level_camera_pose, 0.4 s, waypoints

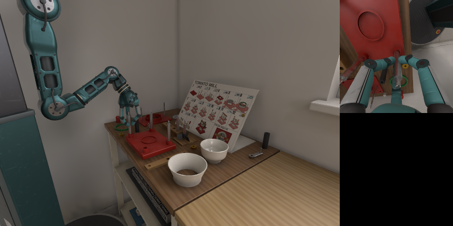R -200 320 806, -1 100 1, -99 -1 13, 8, tips 0 -11 151, 13 7 151, -10 6 152. Base. Camera 420, 0 32 95, 100 1 0
R450580451499600501401499513008t500500500i500500500m500500500 B500500500

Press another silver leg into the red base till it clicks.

R450581451498600500401498513041t500533475i461478463m541477458
